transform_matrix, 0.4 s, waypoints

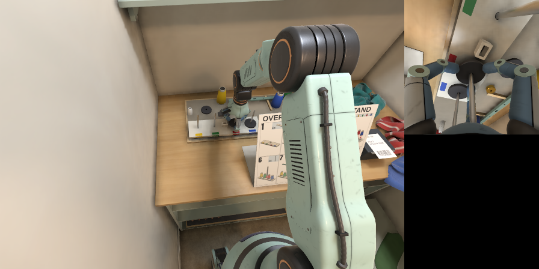R 563 -20 48, 5 -2 -100, 99 -14 6, 47, tips 0 -33 134, 28 14 134, -27 14 133. Base. Camera 41 201 707, 58 -7 -81, -12 -99 0
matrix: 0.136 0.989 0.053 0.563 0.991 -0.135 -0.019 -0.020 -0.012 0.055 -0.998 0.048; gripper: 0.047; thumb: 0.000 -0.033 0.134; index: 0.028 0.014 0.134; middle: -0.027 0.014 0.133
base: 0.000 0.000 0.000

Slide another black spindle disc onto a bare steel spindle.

matrix: 0.136 0.989 0.056 0.564 0.991 -0.135 -0.019 -0.020 -0.011 0.058 -0.998 0.036; gripper: 0.032; thumb: 0.000 -0.027 0.132; index: 0.022 0.010 0.131; middle: -0.022 0.011 0.130
